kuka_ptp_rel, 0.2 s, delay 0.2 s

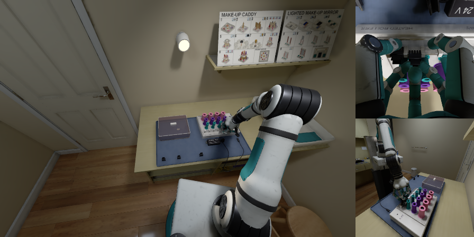R joints 14 38 106 30 22 -93, 643 -94 104, 31 12 -94, 56 78 28, 39, tips 0 -49 146, 47 -15 147, 10 10 144, 12 -17 99, -11 -5 144. Torso joints 745. Base. Camera 20 198 868, 64 10 -76, 16 -99 0

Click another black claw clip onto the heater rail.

PTP_REL {A1 -0.04, A2 1.22, A3 -0.34, A4 1.14, A5 -0.74, A6 -1.19}
GRIP(24.8)
